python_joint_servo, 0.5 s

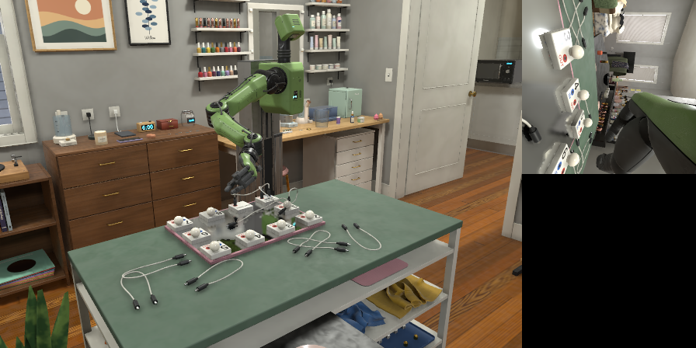R joints -10 72 77 -50 27, 404 -767 978, -21 -83 -52, 95 -30 11, 12, tips 15 28 125, 15 66 126, 6 44 74, -10 40 66. Torso joints 720. Base. Camera 1286 -1674 1415, -61 73 -29, 77 64 -2
arm.servo_j([-0.177, 1.262, 1.347, -0.869, 0.463])
arm.gripper.move(0.012)
arm.move_thumb(0.015, 0.028, 0.125)
arm.move_index(0.015, 0.066, 0.126)
arm.move_middle(0.006, 0.044, 0.074)
arm.move_ring(-0.010, 0.040, 0.066)
torso.move(0.720)
base.move(0.000, 0.000, 0.000)

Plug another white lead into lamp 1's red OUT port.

arm.servo_j([-0.188, 1.275, 1.353, -0.875, 0.479])
arm.move_middle(0.006, 0.043, 0.074)
torso.move(0.662)
